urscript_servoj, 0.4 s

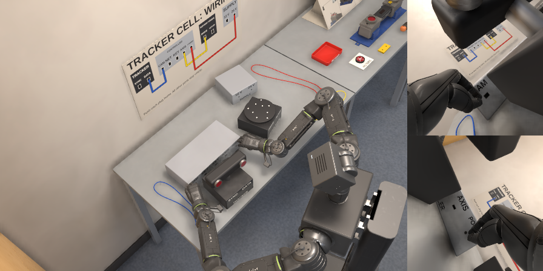R joints 85 66 -121 124 -25 -62 94, 540 -263 59, 68 -21 -70, 73 29 62, 0, tips 12 31 105, 16 40 105, 5 36 59, -8 34 53, -18 34 48. L joints 63 37 -85 89 -41 -11 111, 631 21 58, 52 -48 -71, -52 48 -71, 0, tips 11 -32 104, 16 -40 105, 5 -37 57, -8 -34 51, -18 -34 46. Torso joints 700. Base. Camera 12 753 1663, 35 -49 -79, -88 -45 -11
servoj([1.4854, 1.1583, -2.1095, 2.1689, -0.4428, -1.0829, 1.6431]) # right
rq_move(255) # right
set_thumb([0.012, 0.031, 0.105]) # right
set_index([0.016, 0.040, 0.105]) # right
set_middle([0.005, 0.036, 0.059]) # right
set_ring([-0.008, 0.034, 0.053]) # right
set_little([-0.018, 0.034, 0.048]) # right
servoj([1.0999, 0.6497, -1.4835, 1.5576, -0.7104, -0.1905, 1.9381]) # left
rq_move(255) # left
set_thumb([0.011, -0.032, 0.104]) # left
set_index([0.016, -0.040, 0.105]) # left
set_middle([0.005, -0.037, 0.057]) # left
set_ring([-0.008, -0.034, 0.051]) # left
set_little([-0.018, -0.034, 0.046]) # left
set_torso([0.700])
set_base([0.000, 0.000, 0.0000])

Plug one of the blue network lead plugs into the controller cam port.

servoj([1.4860, 1.1415, -2.0951, 2.1161, -0.4313, -1.0443, 1.6537]) # right
set_thumb([0.012, 0.034, 0.104]) # right
set_index([0.016, 0.041, 0.105]) # right
servoj([1.0916, 0.6032, -1.4492, 1.4765, -0.7242, -0.1449, 1.9393]) # left
set_thumb([0.012, -0.035, 0.103]) # left
set_index([0.016, -0.041, 0.104]) # left
set_little([-0.017, -0.034, 0.046]) # left
set_base([0.000, 0.000, 0.0001])
